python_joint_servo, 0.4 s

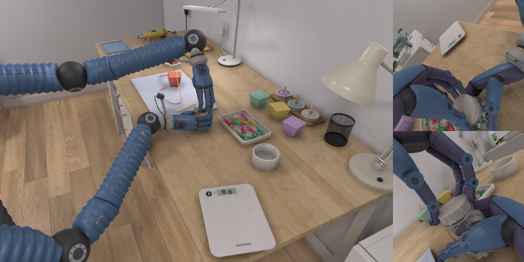R joints 51 -1 -44 76 -37 -58 144, 987 133 41, 83 51 -21, 52 -85 0, 39, tips 14 17 148, 22 74 140, 5 67 142, -11 78 138. L joints 82 14 -45 49 84 -94 -67, 964 106 99, 1 1 -100, 10 100 1, 46, tips 2 -13 143, 26 -73 142, 7 -77 142, -11 -71 138. Torso joints 230. Camera 556 -746 680, 34 73 -60, 91 -42 0
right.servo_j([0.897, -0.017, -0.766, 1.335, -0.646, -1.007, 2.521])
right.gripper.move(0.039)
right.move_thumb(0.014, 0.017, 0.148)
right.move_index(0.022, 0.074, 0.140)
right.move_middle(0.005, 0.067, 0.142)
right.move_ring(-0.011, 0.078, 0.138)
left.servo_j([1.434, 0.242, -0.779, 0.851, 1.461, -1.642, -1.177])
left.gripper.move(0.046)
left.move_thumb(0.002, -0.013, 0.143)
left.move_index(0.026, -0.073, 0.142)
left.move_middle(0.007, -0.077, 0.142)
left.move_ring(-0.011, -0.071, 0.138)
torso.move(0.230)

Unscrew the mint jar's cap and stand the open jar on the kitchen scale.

right.servo_j([0.897, -0.025, -0.767, 1.329, -0.666, -1.022, 2.530])
right.gripper.move(0.025)
right.move_thumb(0.016, 0.059, 0.142)
right.move_index(0.021, 0.051, 0.135)
right.move_middle(0.005, 0.053, 0.137)
right.move_ring(-0.011, 0.068, 0.136)
left.servo_j([1.365, 0.302, -0.761, 1.028, 1.355, -1.475, -0.812])
left.gripper.move(0.033)
left.move_thumb(0.030, -0.072, 0.136)
left.move_index(0.020, -0.042, 0.130)
left.move_middle(0.005, -0.055, 0.134)
left.move_ring(-0.011, -0.062, 0.135)
